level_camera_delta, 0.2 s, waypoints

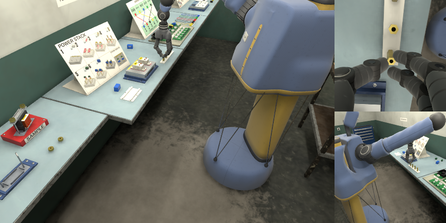R -10 700 1478, 1 100 0, 94 -1 -33, 1, tips 0 -14 176, 15 13 178, -15 6 176. Base. Camera 1579, 2 63 77, 100 -3 0

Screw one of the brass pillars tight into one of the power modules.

R500490500500500500499t500507497i500492497m500498499 B500500500
